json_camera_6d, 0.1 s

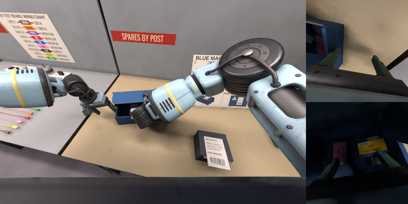R -53 47 577, -8 -2 100, 99 -8 8, 105. L -261 51 569, 21 56 80, -98 17 14, 90. Base. Head 0 48. Camera 509, 0 -67 -74
{"right": {"position": [-0.053, 0.047, 0.577], "rotation": [-0.077, -0.997, -0.024, 0.994, -0.079, 0.076], "gripper": 0.105}, "left": {"position": [-0.261, 0.051, 0.569], "rotation": [0.057, 0.810, -0.583, -0.975, 0.170, 0.141], "gripper": 0.090}, "base": [0.000, 0.000, 0.000], "head": [-0.003, 0.838]}

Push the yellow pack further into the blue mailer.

{"right": {"position": [-0.059, 0.043, 0.582], "rotation": [-0.072, -0.995, -0.064, 0.994, -0.077, 0.080], "gripper": 0.105}, "left": {"position": [-0.261, 0.051, 0.570], "rotation": [0.057, 0.810, -0.584, -0.975, 0.171, 0.141], "gripper": 0.090}, "base": [0.000, 0.000, 0.000], "head": [-0.003, 0.838]}
